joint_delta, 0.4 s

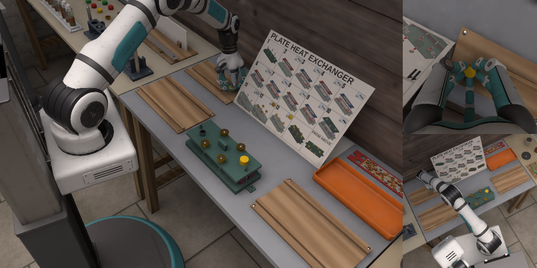R joints -28 56 74 -15 55 -36, 650 250 28, 4 -21 -98, 31 93 -19, 21, tips 0 -19 146, 18 -6 146, 11 15 146, -11 14 147, -18 -6 146. Torso joints 667. Base. Camera 50 -701 886, 31 63 -71, 90 -43 2

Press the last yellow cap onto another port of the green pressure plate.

R515498499557482452485t500510495i485505492m492489492r509487492l513505493 B500500500
